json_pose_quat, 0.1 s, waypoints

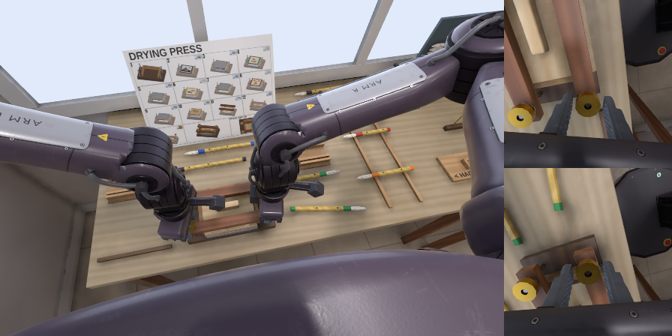R 331 -98 878, 0 0 -100, -97 23 0, 37. L 331 98 877, 0 0 -100, -96 29 0, 37. Base. Head -12 59. Camera 122 -14 1455, 50 -10 -86, -20 -98 0
{"right": {"position": [0.331, -0.098, 0.878], "rotation": [0.001, -0.619, 0.785, 0.000], "gripper": 0.037}, "left": {"position": [0.331, 0.098, 0.877], "rotation": [0.001, -0.596, 0.803, 0.002], "gripper": 0.037}, "base": [0.000, 0.000, 0.000], "head": [-0.202, 1.030]}

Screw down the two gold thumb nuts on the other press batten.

{"right": {"position": [0.330, -0.098, 0.878], "rotation": [0.001, -0.761, 0.649, 0.001]}, "left": {"rotation": [0.000, -0.741, 0.671, 0.002]}, "base": [0.000, 0.000, -0.001], "head": [-0.199, 1.027]}
